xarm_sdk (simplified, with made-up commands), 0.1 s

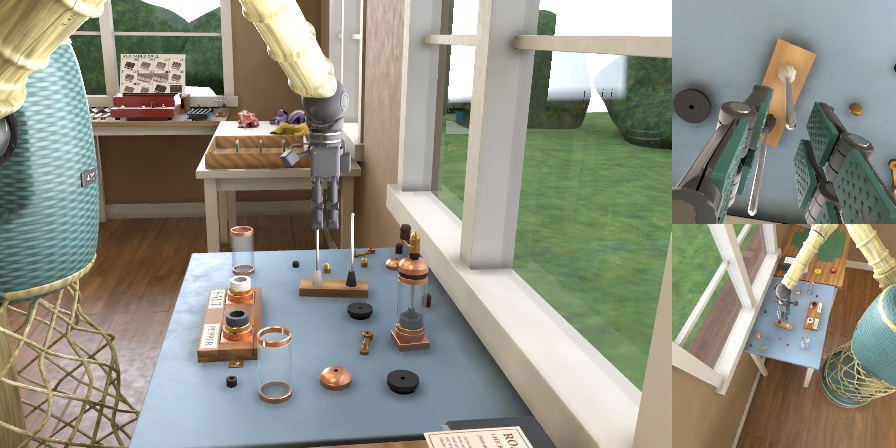R 649 44 961, 0 0 -100, -7 100 0, 29. Base. Camera 711 -1111 1310, -3 95 -30, 100 4 1
arm.set_servo_cartesian([649.1, 44.2, 961.2, 179.9, 0.2, -176.1])
arm.set_gripper_position(216)
base.move(0.0, 0.0, 0.0)

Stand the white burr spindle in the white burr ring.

arm.set_servo_cartesian([648.3, 43.8, 954.0, 179.8, 0.3, -176.1])
